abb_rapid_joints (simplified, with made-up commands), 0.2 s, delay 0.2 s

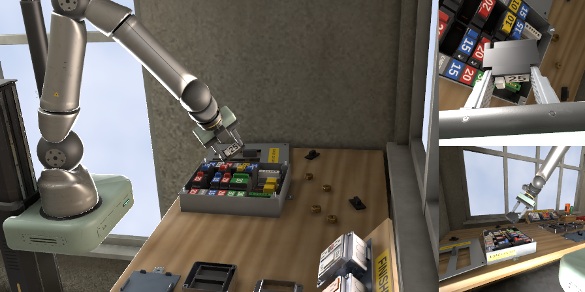R joints -17 9 -3 131 60 32 17, 436 208 187, 22 53 -82, 74 46 49, 49. Torso joints 550. Camera 779 -1079 703, -26 90 -36, 97 25 -7
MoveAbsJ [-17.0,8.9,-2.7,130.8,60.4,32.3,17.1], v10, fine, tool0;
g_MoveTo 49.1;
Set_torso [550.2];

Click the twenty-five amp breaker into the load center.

MoveAbsJ [-35.4,4.9,-3.2,127.3,16.4,19.4,51.0], v400, fine, tool0;
g_MoveTo 39.1;
